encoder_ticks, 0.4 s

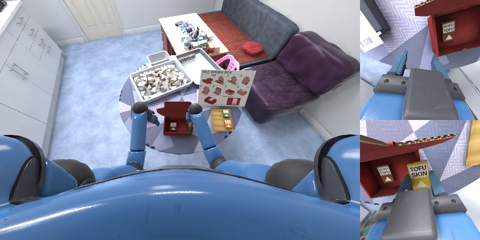R joints -19 7 96 -4 -94 19, 497 -89 116, 18 -2 -98, -1 -100 2, 49. L joints -1 3 107 6 -101 -23, 478 186 145, 14 -11 -98, -43 -90 4, 64. Torso joints 740. Base. Head 0 62. Camera 95 0 897, 47 0 -88, 0 -100 0
1829,2127,3146,1998,981,2267,49,2037,2079,3263,2117,896,1791,64,740,0,0,2048,2047,2753

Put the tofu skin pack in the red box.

1742,2169,3065,1988,1015,2355,45,2036,2079,3264,2117,896,1792,64,740,0,0,2048,2047,2753
